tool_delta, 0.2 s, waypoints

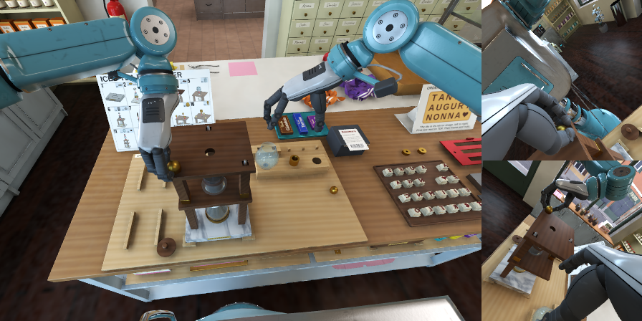R 118 317 361, 0 100 0, -99 0 17, 90, tips 15 -7 124, 23 96 127, 7 100 125. L -146 333 256, 1 100 -4, -10 4 99, 10, tips 18 -36 122, 22 -56 122, 6 -66 125. Base. Camera 1439, 0 78 63, 100 0 0

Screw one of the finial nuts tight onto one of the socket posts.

R500500500500500500501t500501500i501504498m500500500 L498500500499500499512t496509501i500491501m500494500 B500500500
